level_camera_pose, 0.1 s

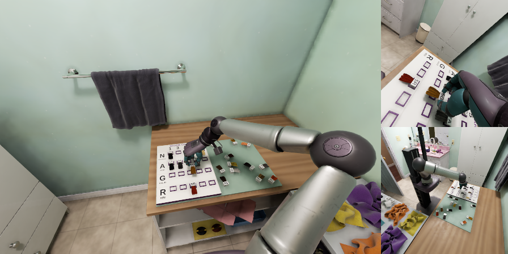R 9 565 453, 1 100 0, -100 1 -10, 9, tips 15 29 124, 15 62 125, 7 45 63, -10 43 56, -22 42 51. Base. Camera 640, 0 61 80, 100 0 0
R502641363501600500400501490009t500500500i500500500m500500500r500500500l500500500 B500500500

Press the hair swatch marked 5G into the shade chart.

R500644360500600500401500484000t501515496i502485495m500499501l500500501
